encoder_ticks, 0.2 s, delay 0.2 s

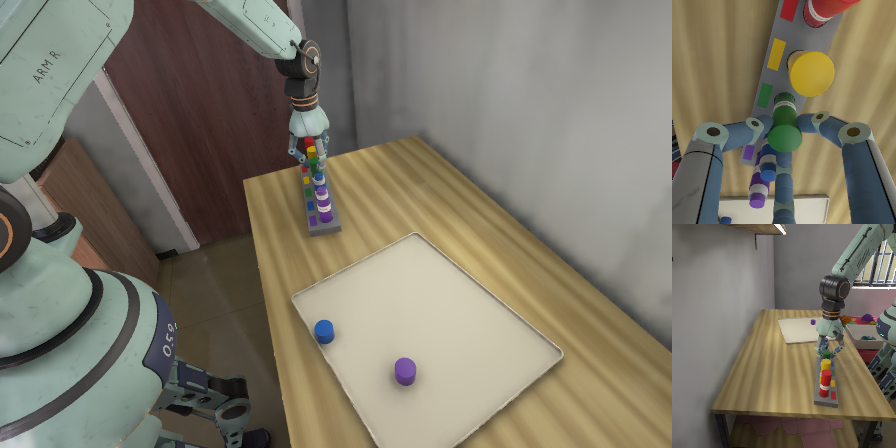R joints -37 47 83 -4 46 59, 459 355 108, -1 1 -100, 94 -35 -1, 27, tips 0 -21 146, 19 11 145, -19 11 145. Torso joints 309. Base. Camera 328 -394 551, 16 74 -66, 95 -30 -11
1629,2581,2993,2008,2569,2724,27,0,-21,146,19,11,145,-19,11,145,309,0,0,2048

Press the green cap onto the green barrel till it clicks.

1629,2576,2994,2007,2573,2725,12,0,-9,141,4,3,139,-3,3,139,310,0,0,2048
